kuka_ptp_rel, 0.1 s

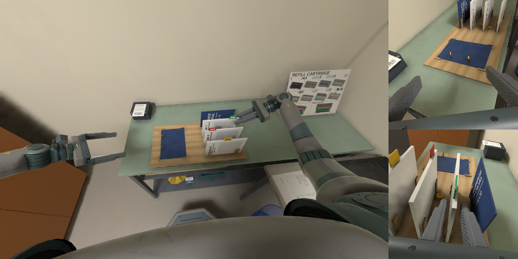R joints 29 38 -10 70 -82 96 -86, 608 -321 134, 3 87 -50, 100 -3 0, 26. L joints 83 78 -122 112 -16 19 -105, 515 309 166, 40 -75 -53, -88 -47 0, 128. Torso joints 820. Base. Head -8 53. Camera 128 -10 737, 59 -8 -80, -14 -99 0

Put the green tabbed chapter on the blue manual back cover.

; hold
